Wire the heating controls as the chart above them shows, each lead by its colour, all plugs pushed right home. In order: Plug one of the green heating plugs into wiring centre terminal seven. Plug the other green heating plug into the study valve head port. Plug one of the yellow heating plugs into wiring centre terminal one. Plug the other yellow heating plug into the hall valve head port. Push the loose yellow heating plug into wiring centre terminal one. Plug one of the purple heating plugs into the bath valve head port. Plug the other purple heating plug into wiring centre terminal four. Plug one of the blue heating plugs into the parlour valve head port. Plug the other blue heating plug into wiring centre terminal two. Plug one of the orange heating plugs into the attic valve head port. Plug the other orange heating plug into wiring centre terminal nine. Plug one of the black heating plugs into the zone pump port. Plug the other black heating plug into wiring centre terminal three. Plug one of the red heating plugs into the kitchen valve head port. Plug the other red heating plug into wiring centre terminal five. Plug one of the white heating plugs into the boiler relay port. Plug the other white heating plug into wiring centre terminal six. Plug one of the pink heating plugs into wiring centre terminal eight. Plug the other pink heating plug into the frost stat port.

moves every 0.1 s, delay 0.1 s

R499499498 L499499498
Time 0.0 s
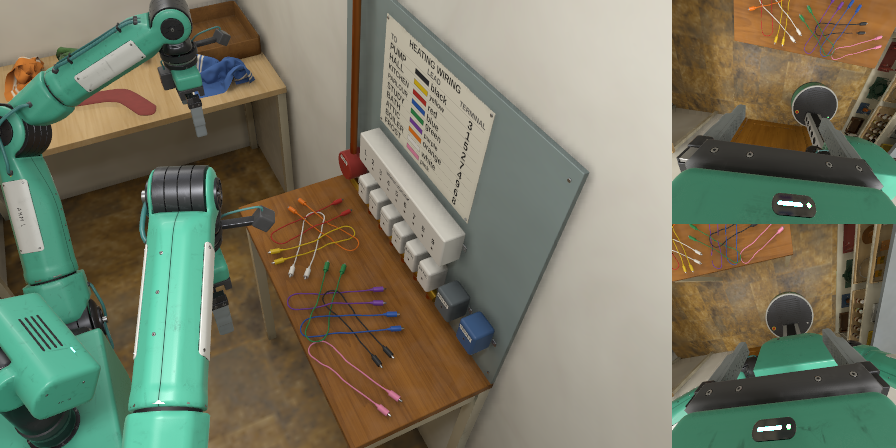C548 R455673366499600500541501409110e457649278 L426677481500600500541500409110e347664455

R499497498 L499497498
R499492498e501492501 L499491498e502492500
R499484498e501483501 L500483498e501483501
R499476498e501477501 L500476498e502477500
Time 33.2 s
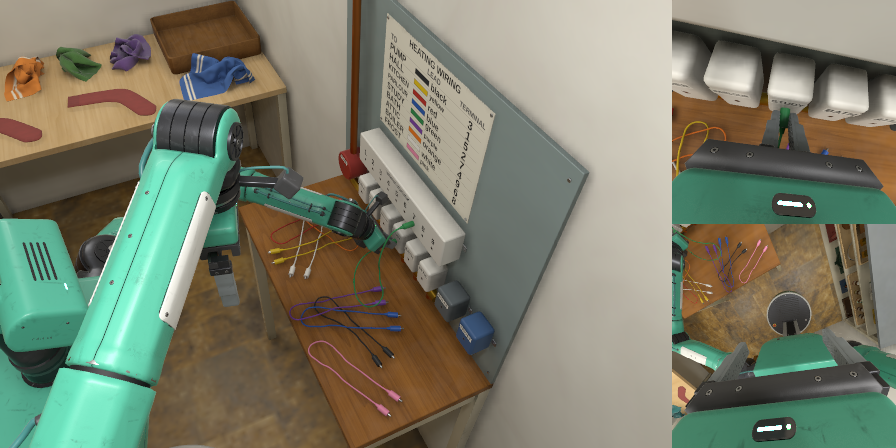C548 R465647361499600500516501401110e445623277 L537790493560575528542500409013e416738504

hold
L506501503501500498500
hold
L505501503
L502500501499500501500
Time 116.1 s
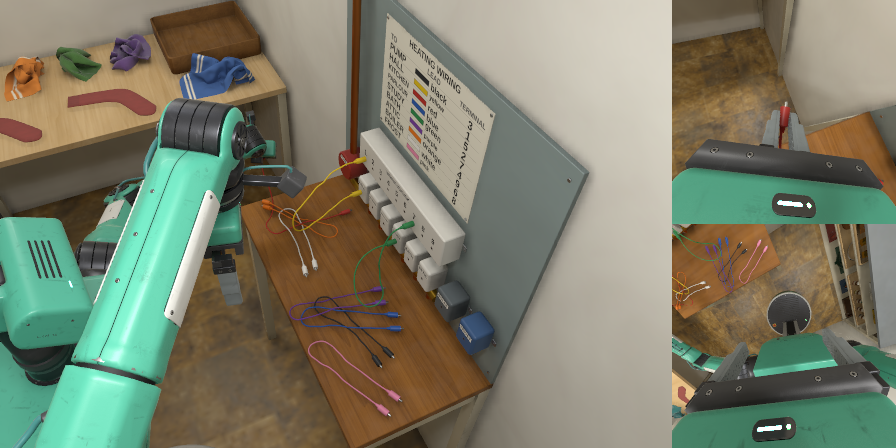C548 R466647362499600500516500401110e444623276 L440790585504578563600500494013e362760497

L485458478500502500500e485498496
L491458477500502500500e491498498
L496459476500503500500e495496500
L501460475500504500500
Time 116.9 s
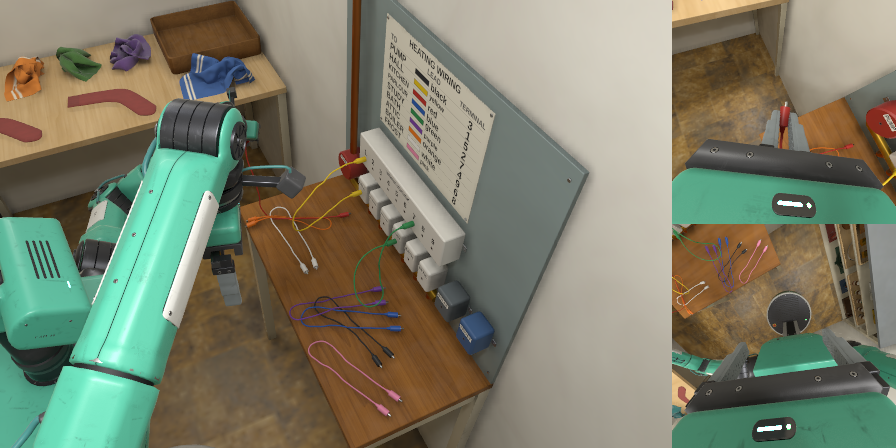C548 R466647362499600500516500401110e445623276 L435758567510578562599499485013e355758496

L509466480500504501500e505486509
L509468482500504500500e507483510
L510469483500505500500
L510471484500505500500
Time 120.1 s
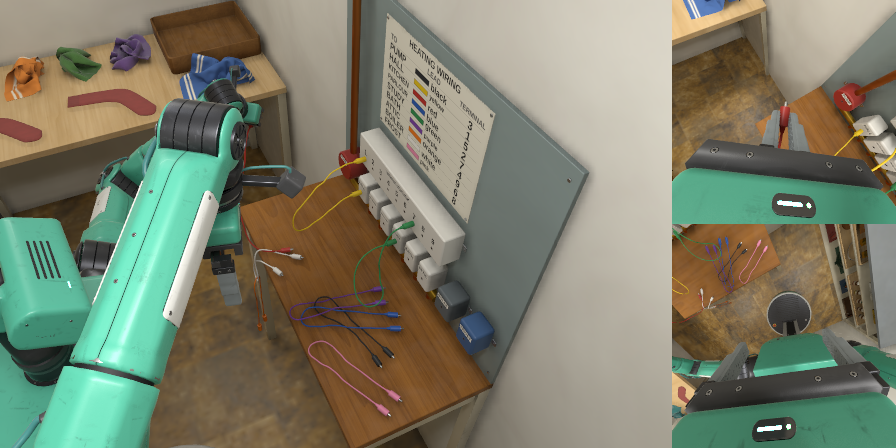C548 R466647362499600500516500401110e445623276 L442734553516578560596500474013e361747502

hold
hold
hold
hold
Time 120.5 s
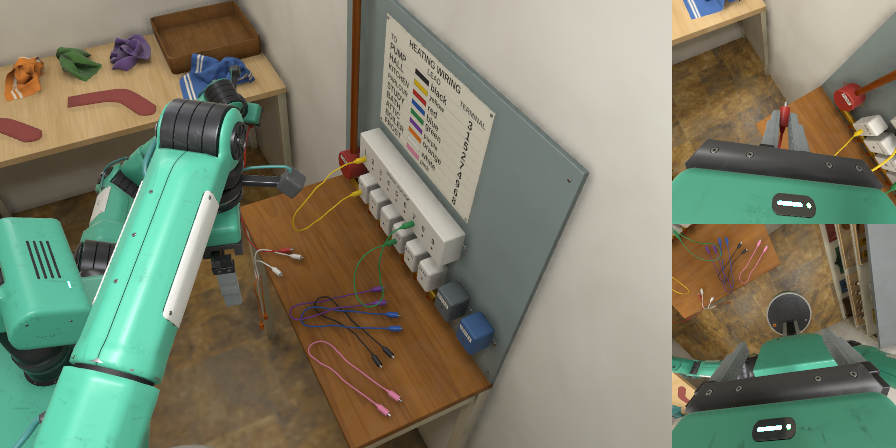C548 R466647362499600500516500401110e445623276 L442734553516578560596500474013e361747502

hold
hold
hold
hold
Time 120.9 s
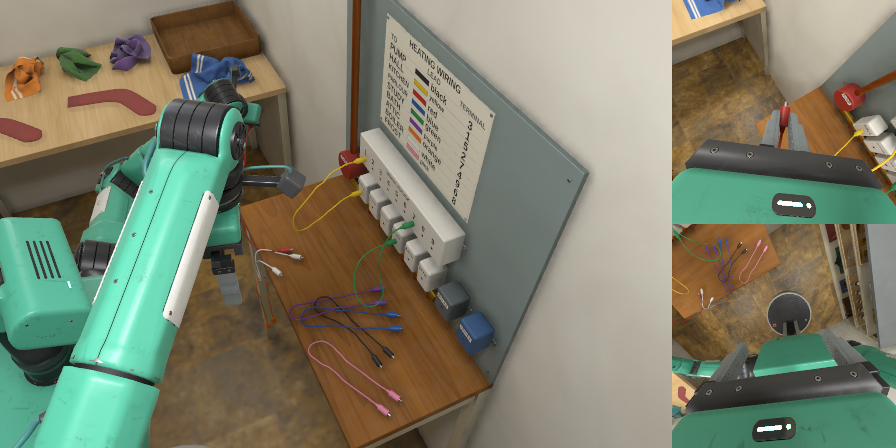C548 R466647362499600500516500401110e445623276 L442734553516578560596500474013e361747502

hold
hold
hold
hold
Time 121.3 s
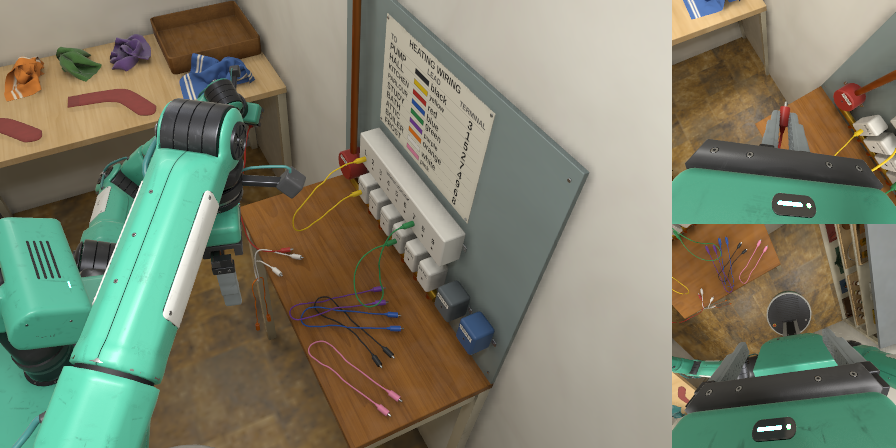C548 R466647362499600500516500401110e445623276 L442734553516578560596500474013e361747502

hold
hold
hold
hold
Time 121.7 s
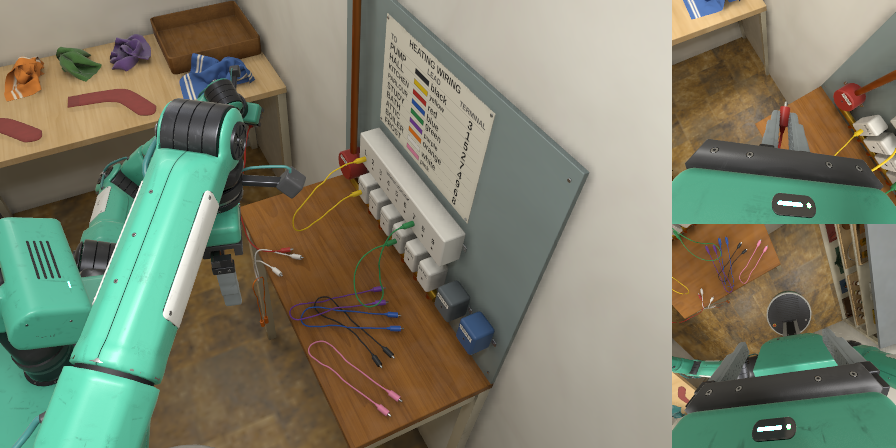C548 R466647362499600500516500401110e445623276 L442734553516578560596500474013e361747502

hold
hold
hold
hold
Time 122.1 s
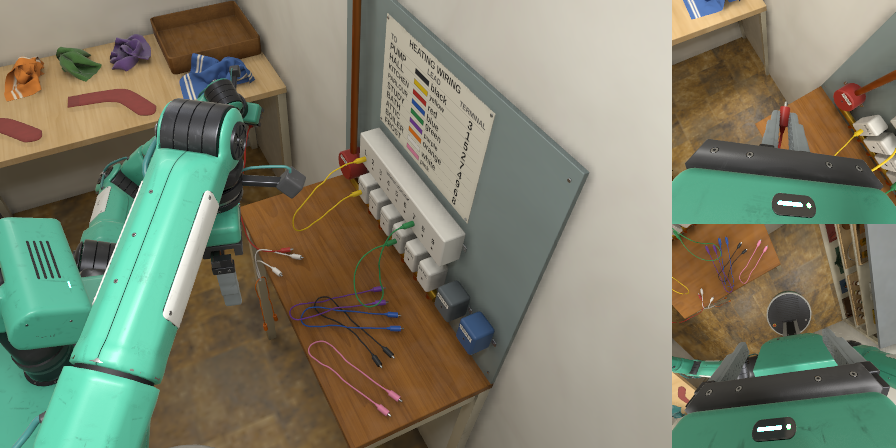C548 R466647362499600500516500401110e445623276 L442734553516578560596500474013e361747502

hold
hold
hold
hold
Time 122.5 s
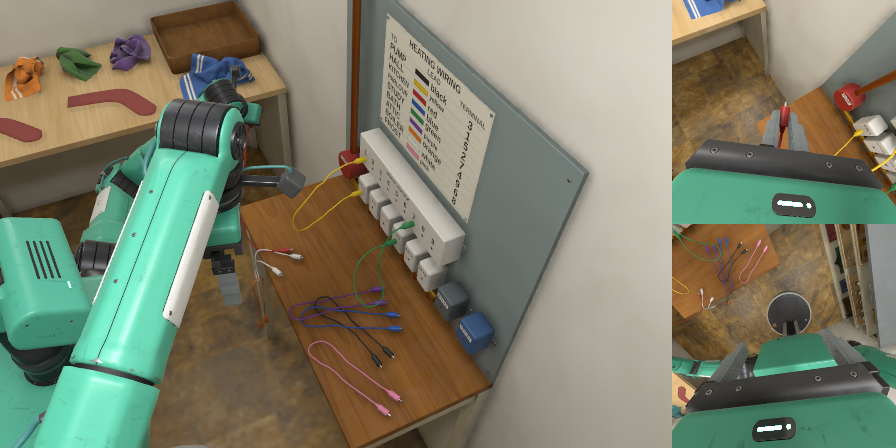C548 R466647362499600500516500401110e445623276 L442734553516578560596500474013e361747502

hold
hold
hold
hold
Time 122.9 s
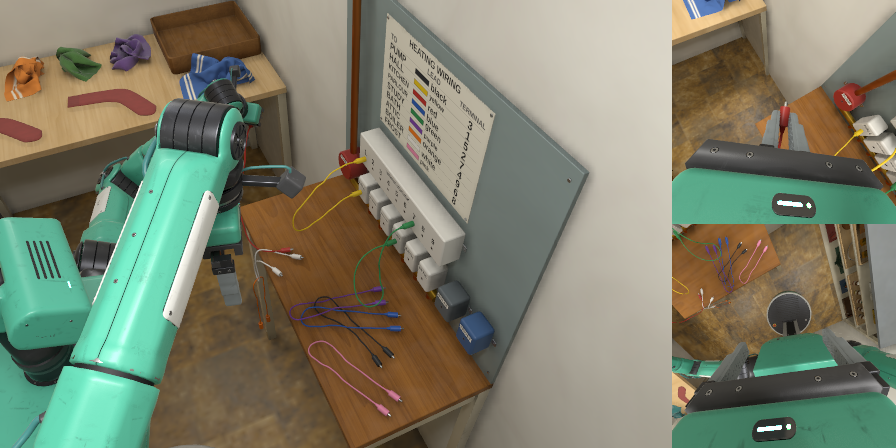C548 R466647362499600500516500401110e445623276 L442734553516578560596500474013e361747502

hold
hold
L510508507500504500500
L522517516500508500500
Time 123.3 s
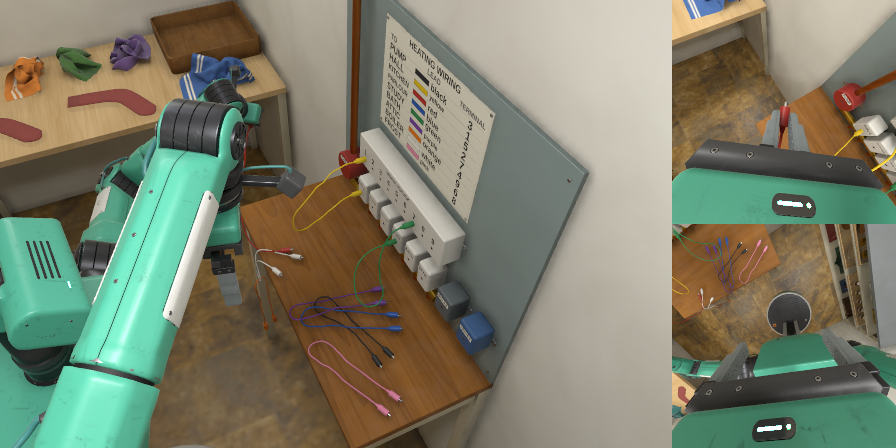C548 R466647362499600500516500401110e445623276 L442734553516578560596500474013e361747502

L530524522500511500500
L533527523500512499500e504491504
L533530523500512499500e504488505
L532532522501512499500
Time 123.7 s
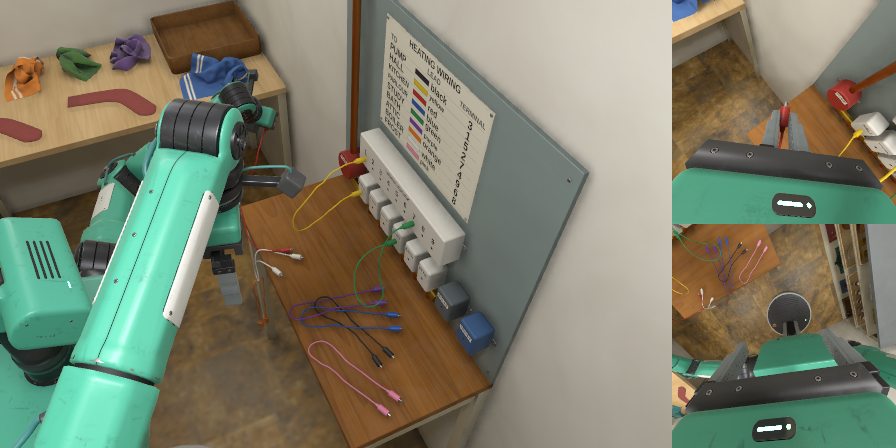C548 R466647362499600500516500401110e445623276 L455746563525578557591500459013e363743504

L529536520501512500500
L527539517500511500500
L524542515500510499500
L522544513500510499500e509486505
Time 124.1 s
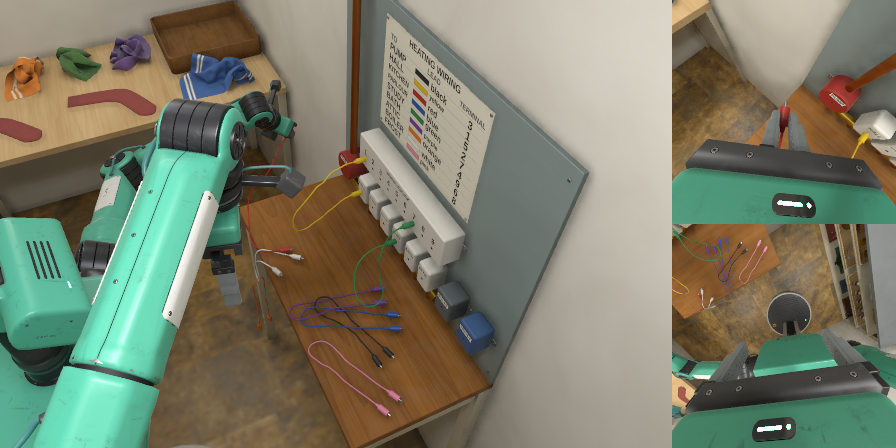C548 R466647362499600500516500401110e444623276 L468762571533579552584501445013e366738507

L521545512500510499500e512478507
L520544511500509499500e516465509
L514536508501507500500e517474507
L508528506501505500500e514502502
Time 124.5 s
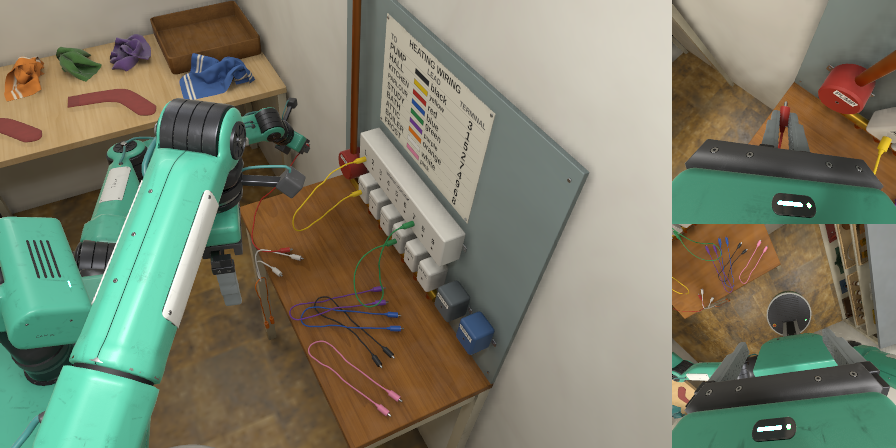C548 R466647362499600500516500401110e444623276 L477781577540578548576501435013e372728510

L507525504500504499500e512528497
L508530503500504499500
L510538504500505500500
L511544504500506500500
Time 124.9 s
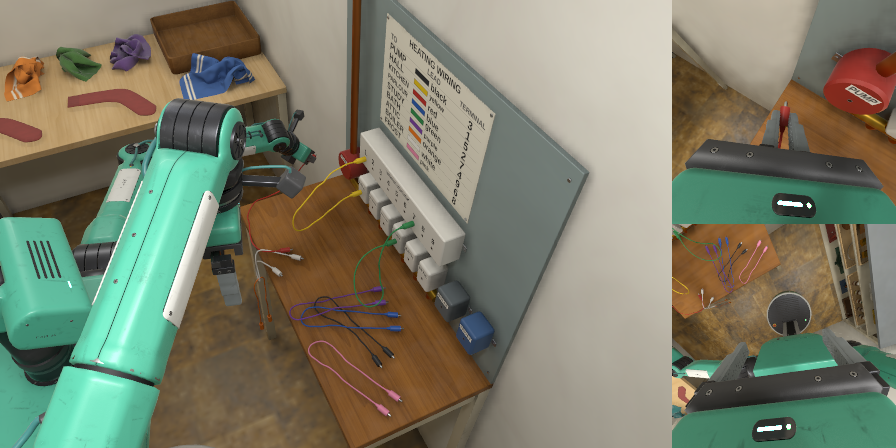C548 R466647362499600500516500401110e444623276 L480793580543578545572500431013e378741508

L511546503500506500500
L509544503501505500500
L508543503501504500500
L506539502500504500500
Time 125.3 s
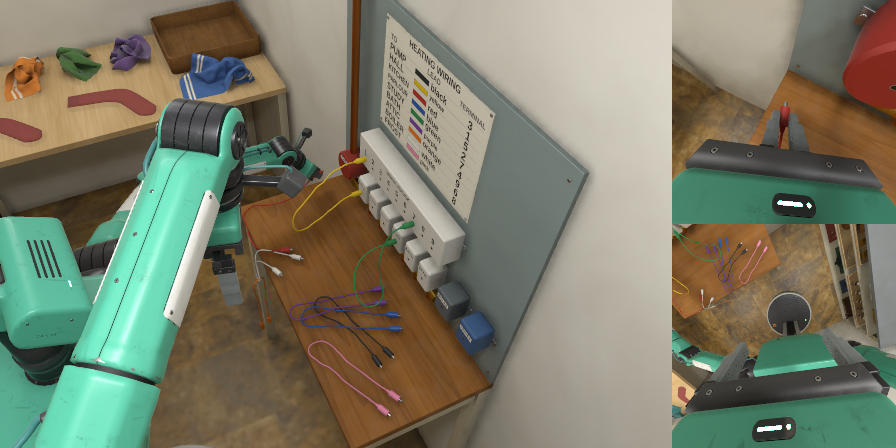C548 R466647362499600500516500401110e444623276 L484810582546578542567501426013e385752504

L503530500
L500520499500500500511
hold
L498500499501500500500
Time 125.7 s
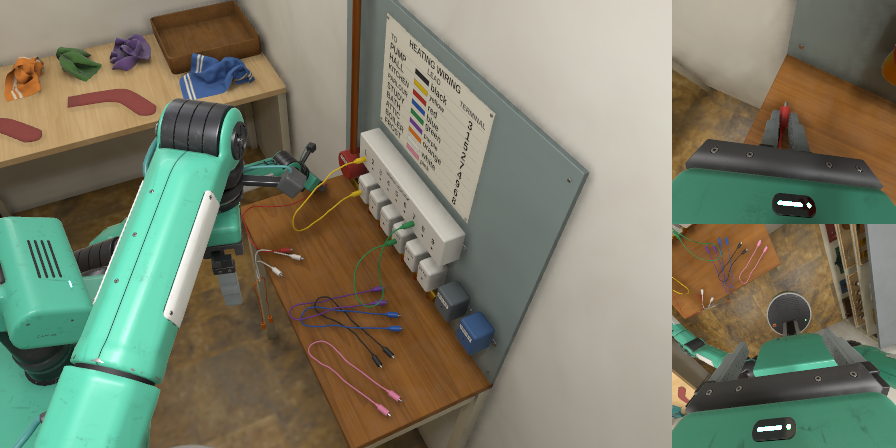C548 R466647362499600500516500401110e444623276 L486824583547579540564500423023e392760500

hold
L497493499500500500506
L494479497
L488469494501500499500
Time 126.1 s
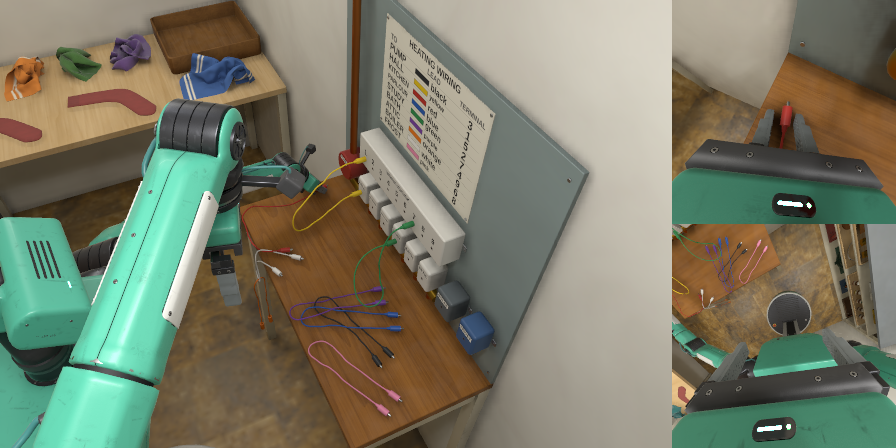C548 R466647362499600500516500401110e444623276 L486823583547578540564501423030e389759501

L479469488e462467513
L474475483501501498500e460459514
L476482483501501498500
L480489485501501498500
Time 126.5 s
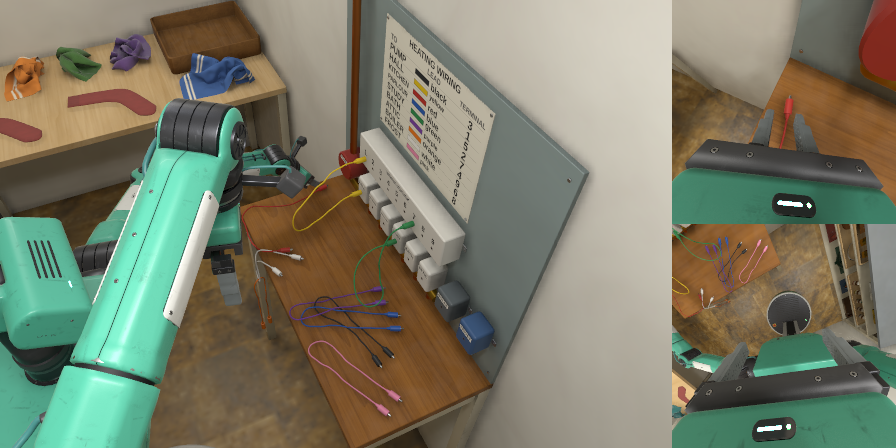C548 R466647362499600500516500401110e444623276 L479813579549577541564501423030e377747506

L482493487501501498500
L483494487501501499500e482481501
L483494486501501499500e478498496
L477492481501501498500e465519487
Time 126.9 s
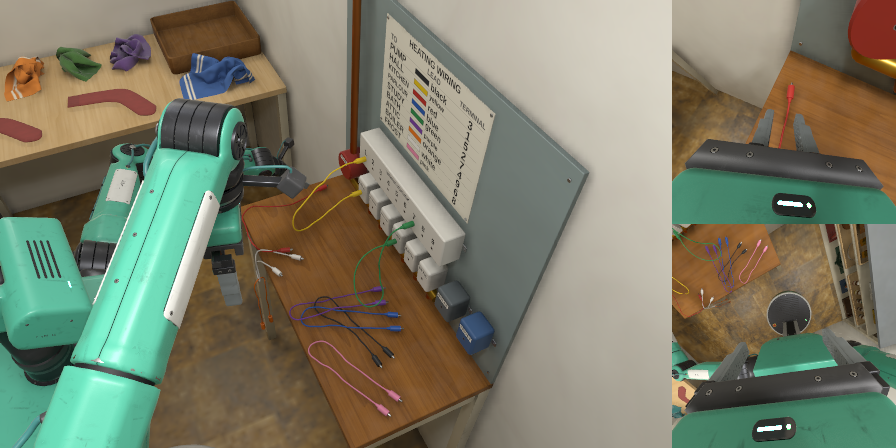C548 R466647362499600500516500401110e445623276 L471810572551575542562501422030e365735507

L470490477502502497500
L466488476503502497500
L468488477503502497500
L470491476502501497540
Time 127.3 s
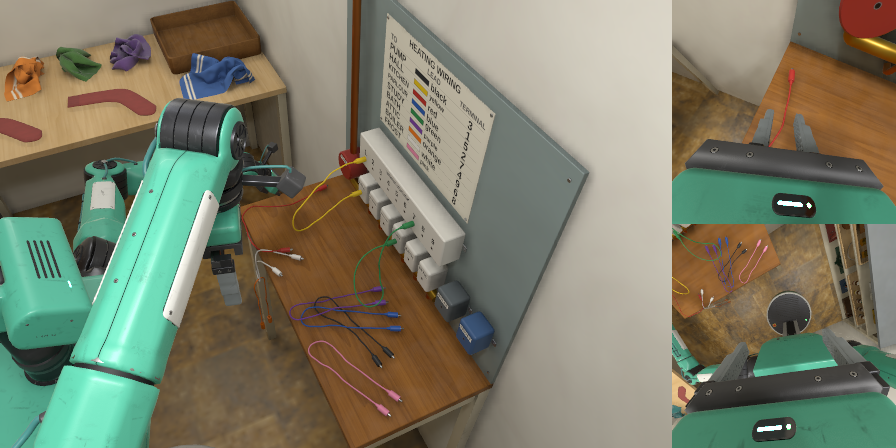C548 R466647362499600500516500401110e444623276 L459806563555572543561501420030e346746497

L471497474502500496540e464526469
L468503471503500496540e464534461
L464505466504500496538e461533455
L461505463504500495500e462534447
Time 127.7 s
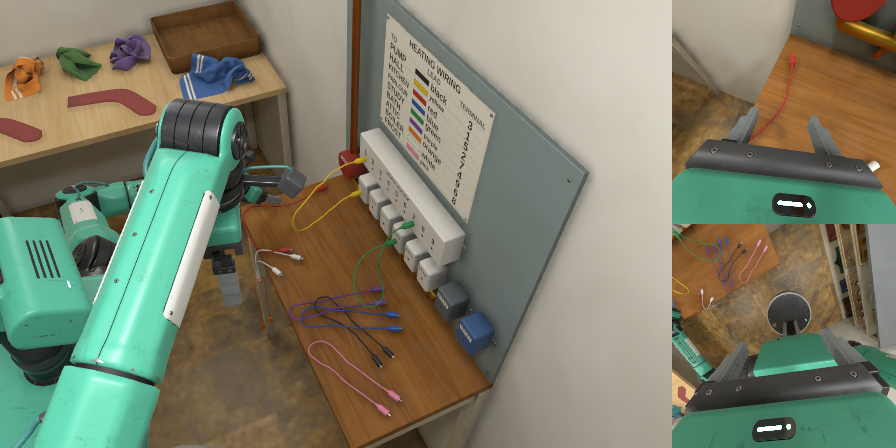C548 R466647362499600500516500401110e445623276 L448805554558568545560501420081e334754487

L460506462503501495500e463529443
L460506462503501495500e466523441
L460506463503500495500e469518439
L460508462504500495500e472515436
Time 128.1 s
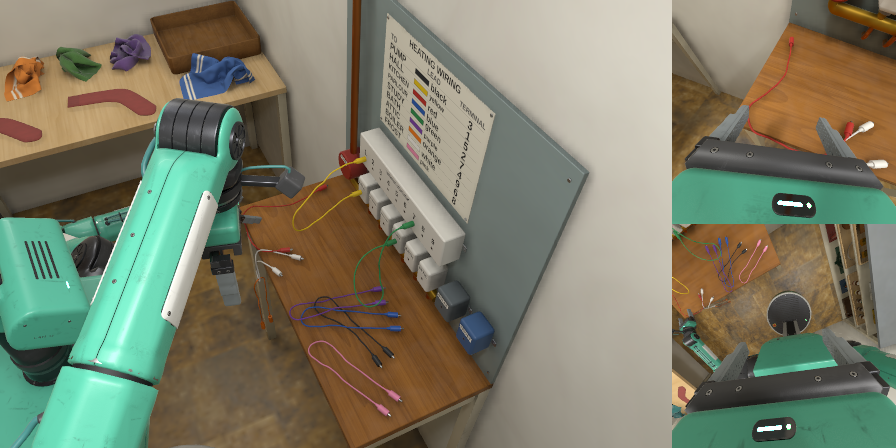C548 R466647362499600500516500401110e445623277 L429808537563561548560501420100e315768457

L463512462504500495500e477512435
L469519462504500494500e481507442
L478529464504500494500e487504452
L488539467504500494500e495507463
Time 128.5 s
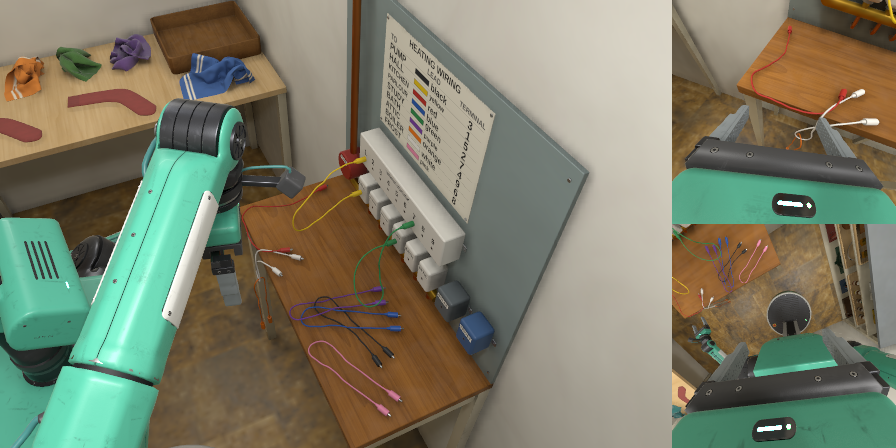C548 R466647362499600500516500401110e445623277 L415815522567553552560501420100e307772432

L499545473504500495500e504513474
L506549476504500495500e511518483
L510549478504500495500e514520489
L510550479503500495500
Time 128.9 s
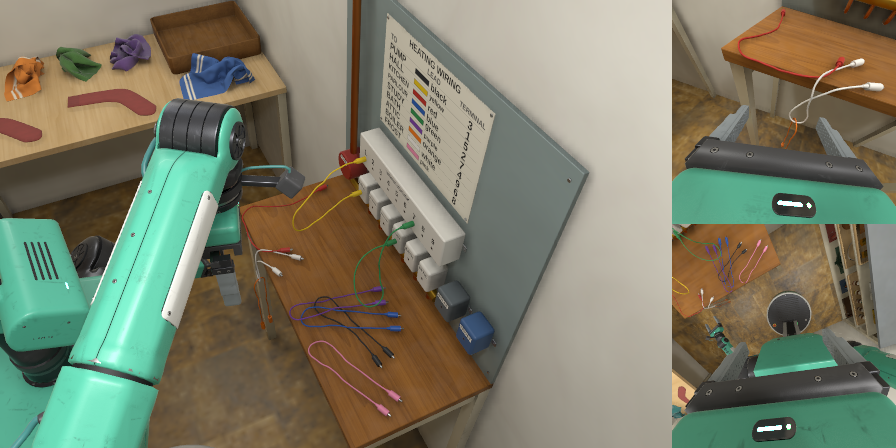C548 R466647362499600500516500401110e445623277 L414831512571545554561501420100e309776425

L510550479503501496500
L512548481503501496500
L517547486503500496500
L522542496503500497500e529525511
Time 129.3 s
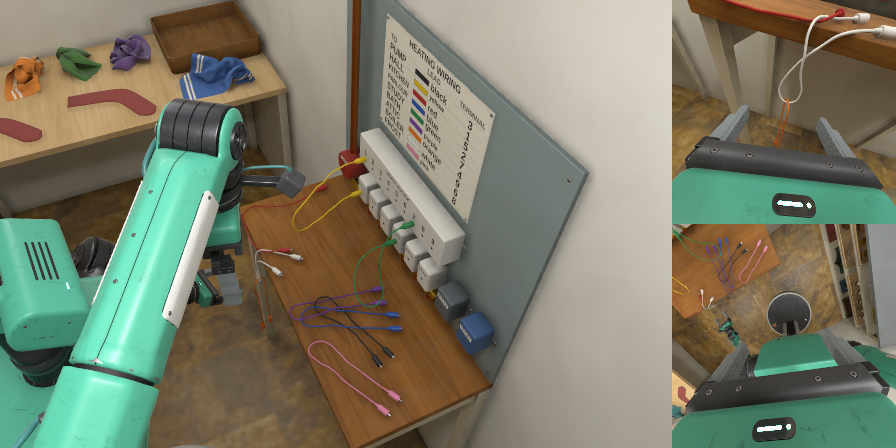C548 R466647362499600500516500401110e445623277 L419852504574538556560501420100e316785423

L528531508501500498500e531523518
L533521519e533521522
L535516524500500500500e534519523
L533513525e534516523
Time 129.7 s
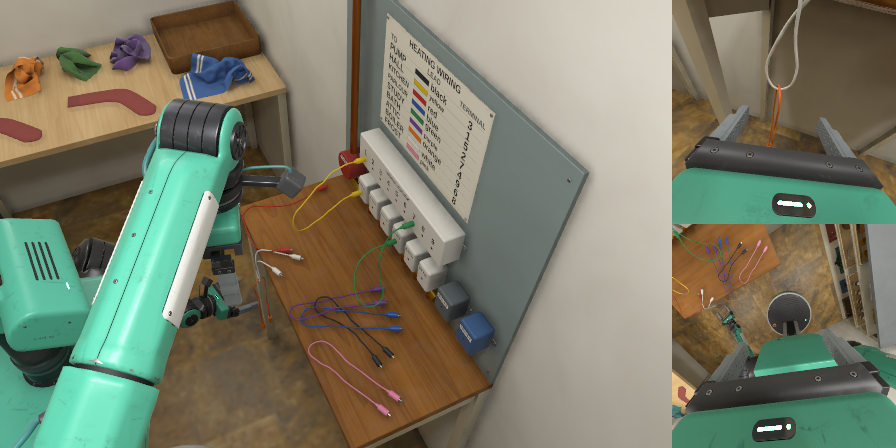C548 R466647362499600500516500401110e445623277 L432868508575534557560501420100e332796432

L529510523e531513521
L524507518e525509517
L512504509e514505509
Le504501502
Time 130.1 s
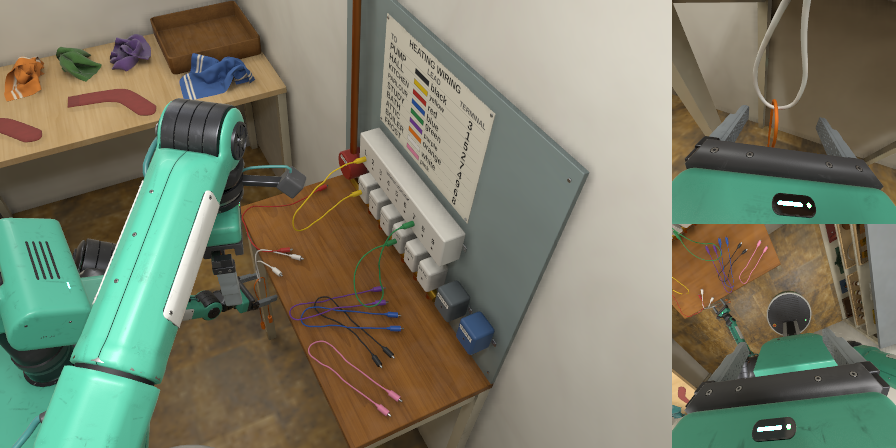C548 R466647362499600500516500401110e445623277 L443872517575533557560501420100e341800438

L499498499
L499498499500500500460
L500499500500500500460
L500499500500500500460
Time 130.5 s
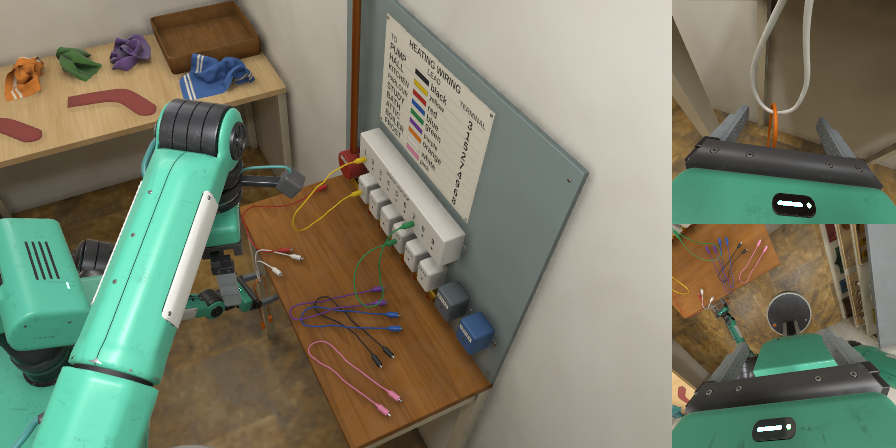C548 R466647362499600500516500401110e445623277 L444872517575534557560501420085e342800439

L500498499500500500460
L499498499500500500460
L499498499500500500464
hold
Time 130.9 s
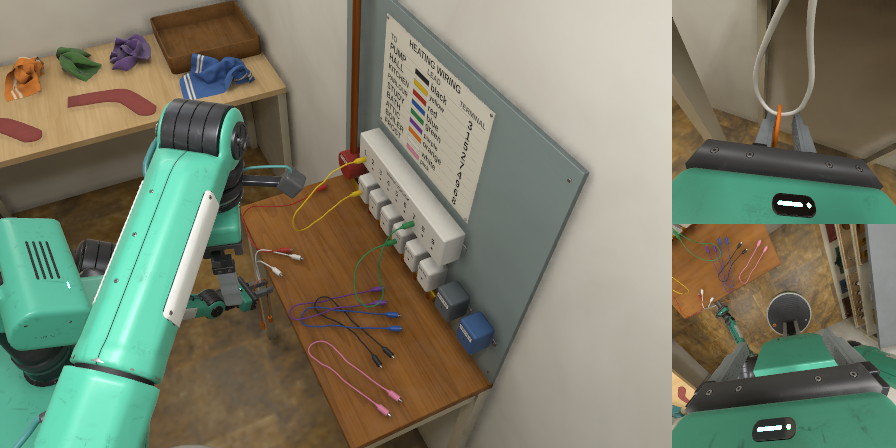C548 R466647362499600500516500401110e445623277 L444872517575534557560501420007e342800439

hold
hold
hold
hold
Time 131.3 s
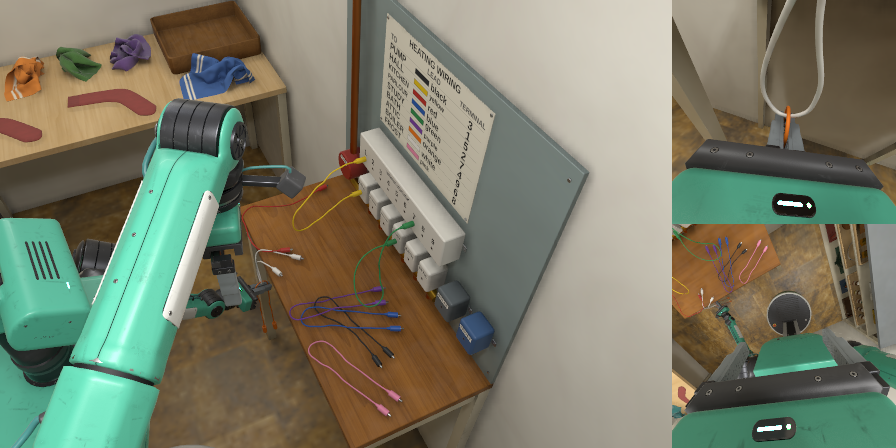C548 R466647362499600500516500401110e445623277 L444872517575534557560501420003e342800439

hold
hold
hold
Le499497506
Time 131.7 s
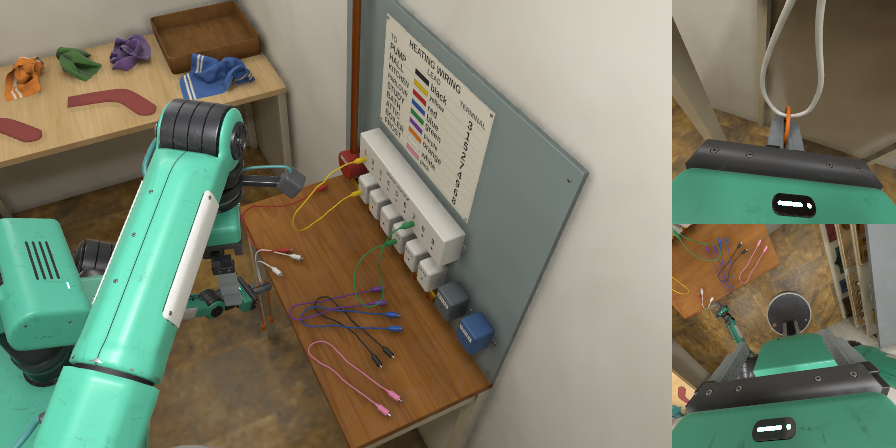C548 R466647362499600500516500401110e445623277 L444872517575534557560501420003e342800439

Le497495512
Le496493516
Le496492518
Le497490520
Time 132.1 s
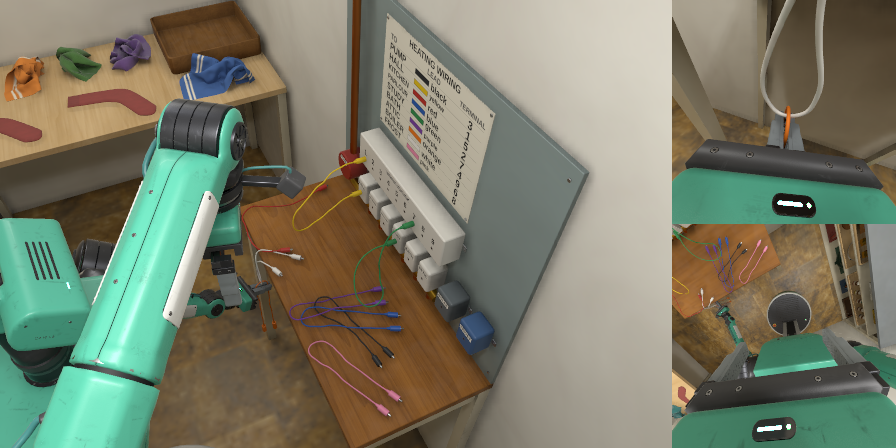C548 R466647362499600500516500401110e445623277 L444872517575534557561501420003e341797444

Le498489522
L498494498e495488518
L492484496e485489504
L487473493e477490489
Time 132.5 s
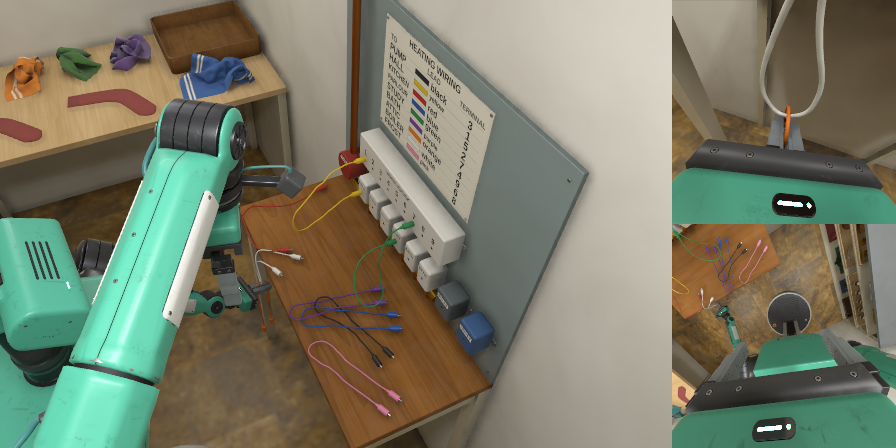C548 R466647362499600500516500401110e445623277 L444872517575534557561501421003e339794450

L485466492500501500500e473491481
L486461493500502500500e474491479
L487459495500502500500e476492477
L489455496500503499500e480495472
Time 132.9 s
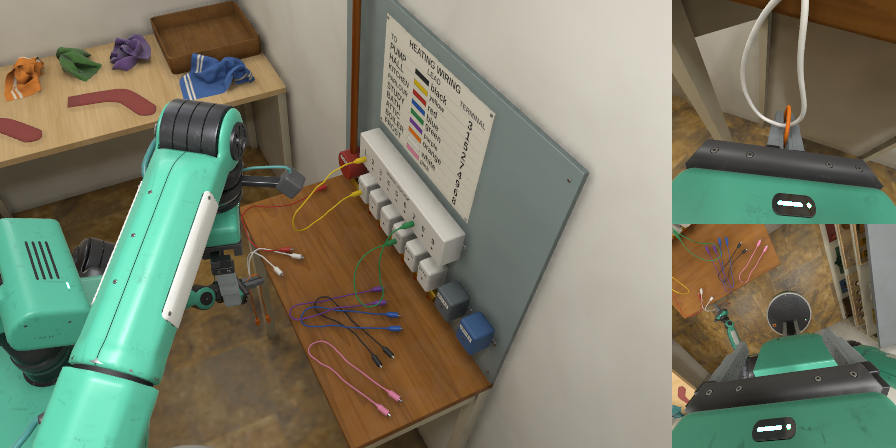C548 R466647362499600500516500401110e445623277 L438859515575535556560501420003e329790443

L493451497500504499500e488502465
L495449499501506499500e494505466
L497448500501506500500e494500479
L499447500501507499500e490491497
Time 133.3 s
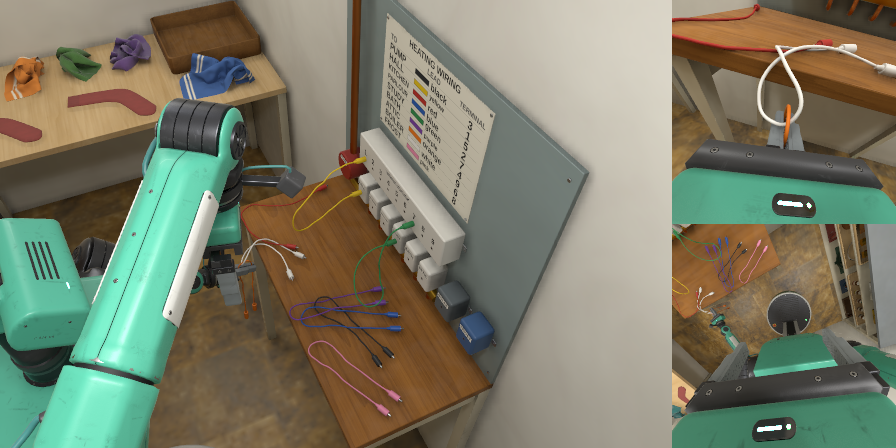C548 R466647362499600500516500401110e445623277 L434840514578535552555501416003e324791429

L499448502500507500500
L500448502500508500500
L500448502500509500500
L501449502500510499500
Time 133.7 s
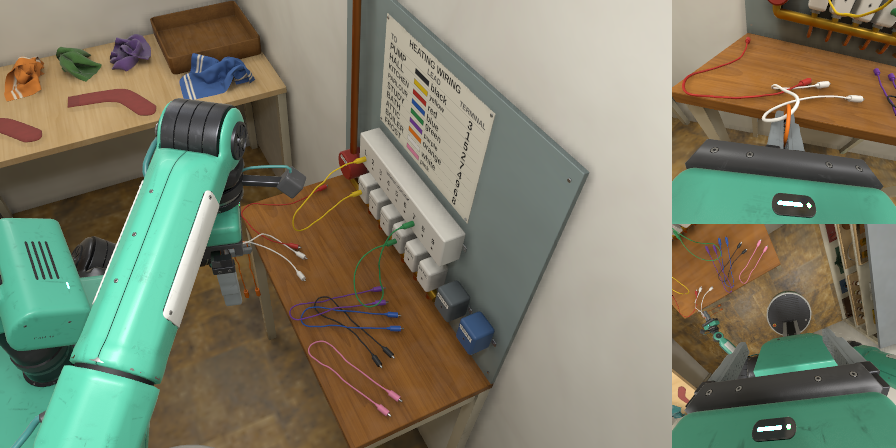C548 R466647362499600500516500401110e445623277 L434816514584535542544501410003e316783433

L503449503500512499500e485469534
L505449504501514500500e494480528
L505449504501514500500e503494521
L505449504500514499500e506496522
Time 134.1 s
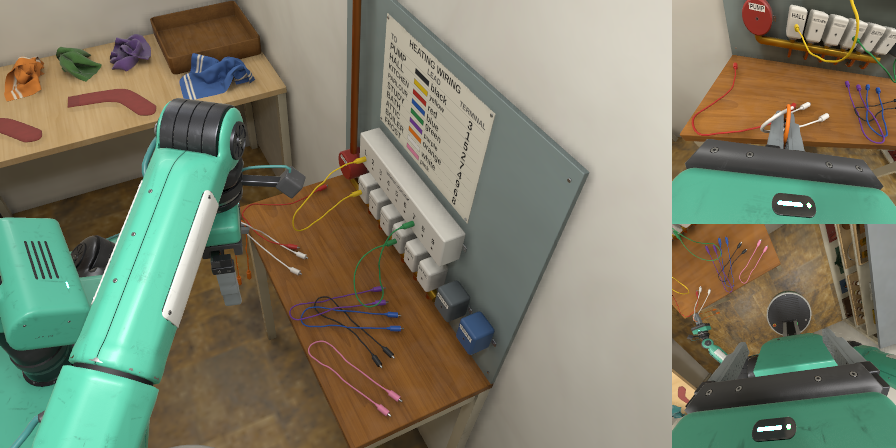C548 R466647362499600500516500401110e445623277 L436796516590536526528501404003e313774445

L506452505500514499500
L507456507500515500500
L509463509500516500500
L512467511500517500500
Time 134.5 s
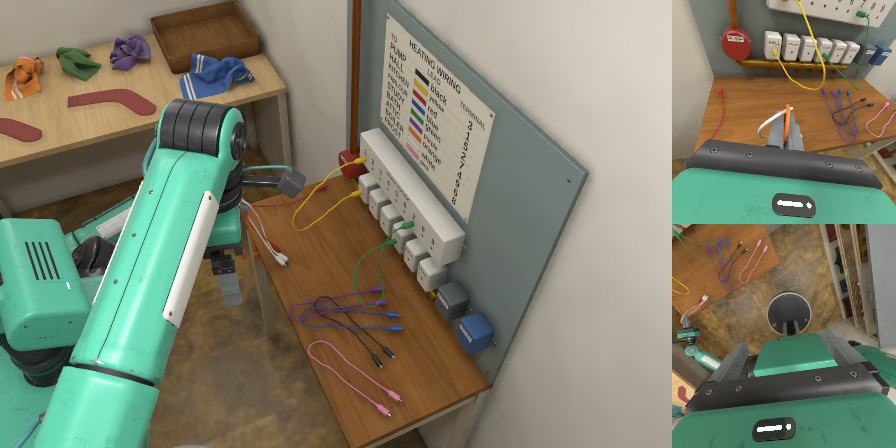C548 R466647362499600500516500401110e445623277 L438779518593536510510501400003e315771454

L515472512500517499500
L518479512500515499500
L520486513500512500500e525489535
L522492513501509500500e524489531
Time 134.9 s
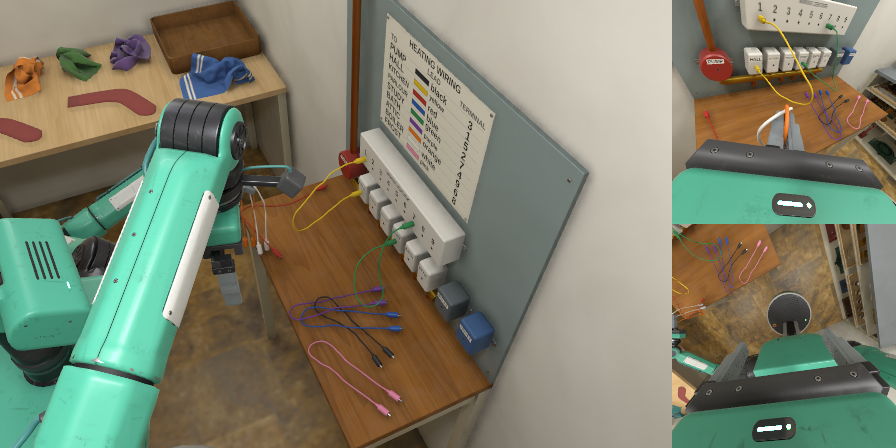C548 R466647362499600500516500401110e445623277 L444768523593535487486501401003e325768470

L521497513501507500500
L518499510500505500500
L510499505
hold
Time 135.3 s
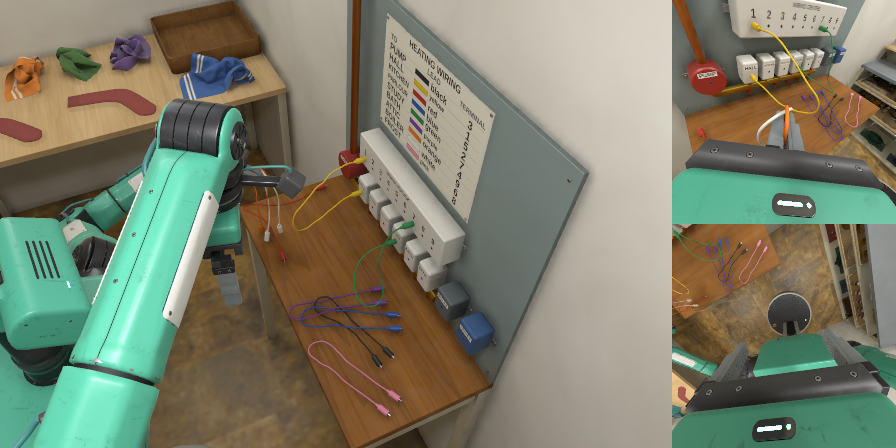C548 R466647362499600500516500401110e445623276 L453766529591536477475501403003e335764481

hold
hold
hold
hold
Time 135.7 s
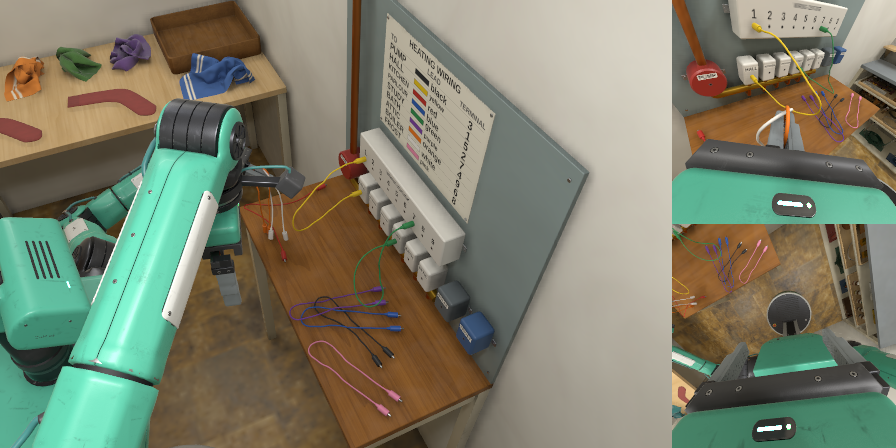C548 R466647362499600500516500401110e445623276 L454766529591536477475501403003e335764482

hold
L499498499
hold
hold
